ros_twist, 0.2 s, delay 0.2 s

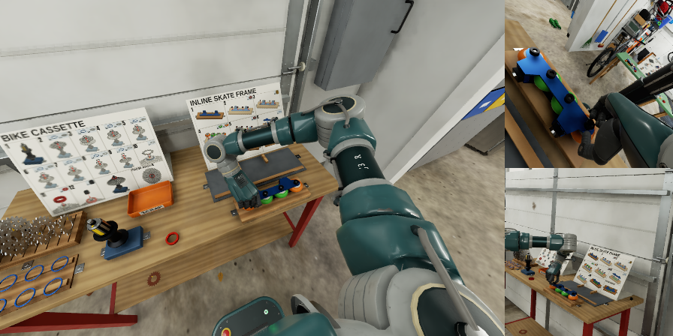R 422 -140 48, 0 0 -100, -93 -37 0, 14, tips 17 26 107, 17 67 108, 6 43 74, -10 40 66, -21 40 59. Base. Head -23 48. Camera 127 -34 574, 62 -26 -74, -39 -92 0

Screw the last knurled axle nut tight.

twist: {linear: {x: -0.002, y: 0.005, z: 0.002}, angular: {x: -0.01, y: -0.03, z: -0.08}}
gripper: {position: 0.007}
thumb: {thumb_x: 0.002, thumb_y: 0.024, thumb_z: 0.000}
index: {index_x: 0.001, index_y: -0.024, index_z: 0.000}
middle: {middle_x: 0.000, middle_y: 0.000, middle_z: 0.000}
ring: {ring_x: 0.000, ring_y: 0.000, ring_z: 0.000}
little: {little_x: 0.000, little_y: 0.000, little_z: 0.000}
cmd_vel: {linear: {x: 0.000, y: 0.000}, angular: {z: 0.00}}
head: {pan: 0.00, tilt: 0.00}
